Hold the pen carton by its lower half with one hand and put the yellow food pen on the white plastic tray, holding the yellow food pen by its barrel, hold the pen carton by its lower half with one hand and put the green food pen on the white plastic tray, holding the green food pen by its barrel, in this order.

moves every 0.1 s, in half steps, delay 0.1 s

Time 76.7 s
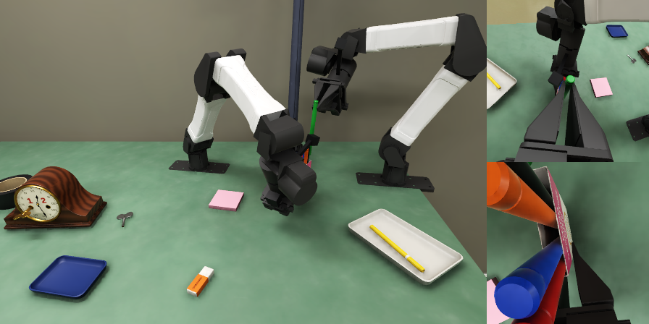C527 R528604408524586544578510438011 L539552418449554433417491555009

R500498500500498500500 L552502470526464528500
R490500500499488496500 L550518459527456530500
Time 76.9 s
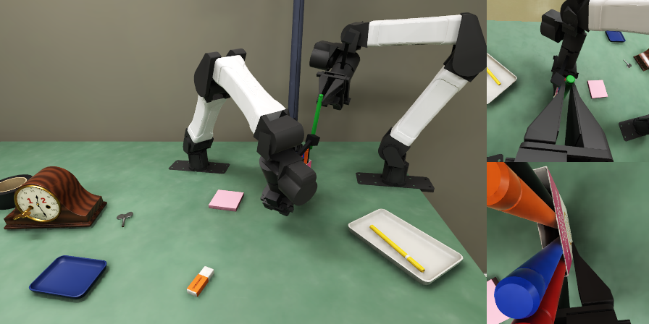C527 R528604408524586544578510438011 L542550417450555433415484550009

R480504499502474492500 L545528455527452532500
R476508497502468492500 L539534454525450534500
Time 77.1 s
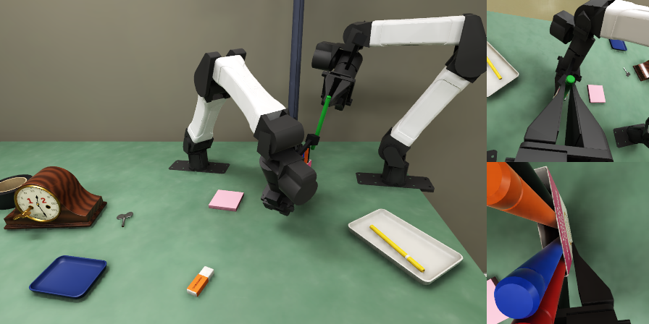C527 R528604408524586544579509439011 L546551414453555431412476541009

R477510494503470493500 L537536455524450535500
R482508498504476495500 L535538459522448536500
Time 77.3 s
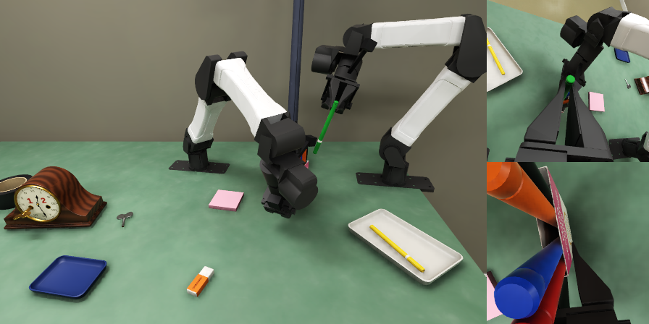C527 R527605407523586546583507445011 L549553411458556429410468529009

L535540462523448538500
L536542464521448539500
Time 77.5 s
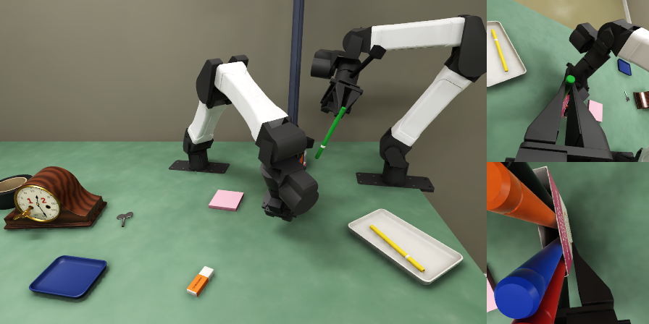C527 R526606406522586547586506449011 L552556407463556426409461516009

R492498506503494501500 L537544465520448540500
L536544468519448538500
